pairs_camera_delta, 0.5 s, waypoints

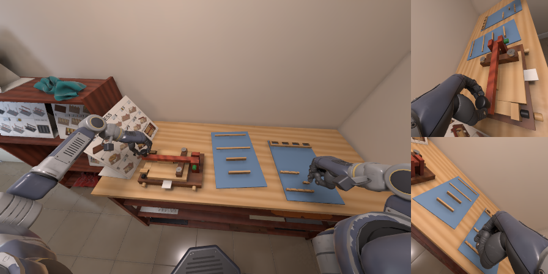R 365 147 470, 0 70 71, -9 -71 70, 0, tips 21 44 80, 17 48 124, 6 44 75, -10 40 66, -22 38 59. L -310 72 683, 0 71 71, -86 36 -36, 25, tips 14 -27 124, 24 -67 125, 7 -68 125, -10 -43 56, -22 -42 51. Base. Camera 701, 0 -70 -72

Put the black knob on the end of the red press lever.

R: position x=+1 y=+0 z=+0 thumb thumb_x=+0 thumb_y=-1 thumb_z=+0 index index_x=+0 index_y=+0 index_z=+0 middle middle_x=+0 middle_y=+0 middle_z=-1 ring ring_x=+0 ring_y=-1 ring_z=+0 little little_x=+0 little_y=+0 little_z=+0 | L: position x=+1 y=-1 z=+0 rotation rx=+0.1 ry=+20.7 rz=+21.0 grip=+3 thumb thumb_x=+0 thumb_y=+2 thumb_z=+0 index index_x=+0 index_y=-3 index_z=+0 middle middle_x=+0 middle_y=-3 middle_z=+0 ring ring_x=+0 ring_y=+0 ring_z=+0 little little_x=+0 little_y=+0 little_z=+0 | base forward=+0 left=+0 turn_left=+0.0
